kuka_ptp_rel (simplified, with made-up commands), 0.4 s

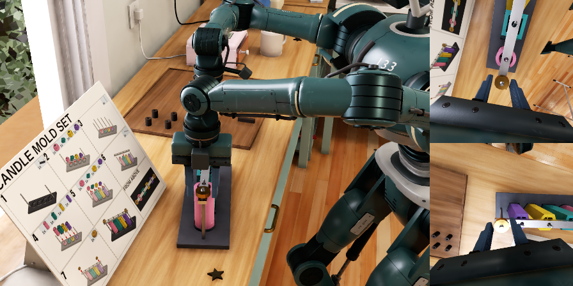R joints 97 33 -88 99 -83 94 -113, 458 -117 138, 0 1 -100, 2 100 1, 37. L joints 117 24 -122 79 -61 77 116, 536 143 140, 0 0 -100, -95 31 0, 37. Torso joints 369. Base. Camera 733 1017 786, -21 -83 -51, -97 24 0

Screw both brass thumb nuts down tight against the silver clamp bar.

R: PTP_REL {A1 -0.85, A2 0.24, A3 1.02, A4 0.39, A5 -0.80, A6 0.33, A7 -44.90}
R: GRIP(19.7)
L: PTP_REL {A1 3.63, A2 -2.53, A3 -6.51, A4 0.05, A5 5.55, A6 -3.59, A7 42.93}
L: GRIP(19.9)
